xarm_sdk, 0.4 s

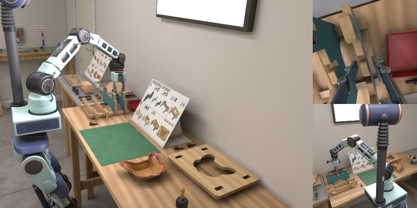R 556 292 89, 0 1 -100, 100 2 0, 41. Base. Camera -100 -1533 768, 43 83 -35, 89 -45 4
arm.set_servo_cartesian([556.4, 292.4, 89.2, -180.0, -0.4, 91.3])
arm.set_gripper_position(252)
base.move(0.0, 0.0, 0.0)

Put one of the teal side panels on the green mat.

arm.set_gripper_position(9)
